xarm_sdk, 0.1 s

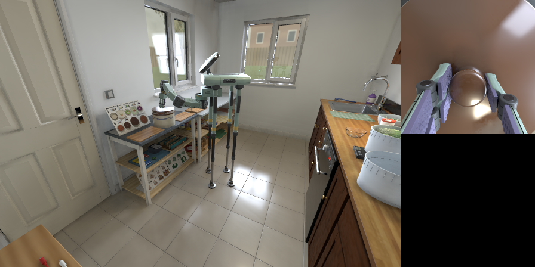R 650 -62 994, 17 -10 -98, -47 -88 0, 40. Base. Camera 383 1782 1467, -7 -91 -41, -100 8 -1
arm.set_servo_cartesian([649.6, -61.5, 993.7, 179.9, -11.5, -28.1])
arm.set_gripper_position(282)
base.move(0.0, 0.0, 0.0)

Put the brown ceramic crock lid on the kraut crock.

arm.set_servo_cartesian([648.7, -61.8, 985.7, 180.0, -11.5, -28.0])
arm.set_gripper_position(158)
base.move(0.1, 0.1, 0.0)
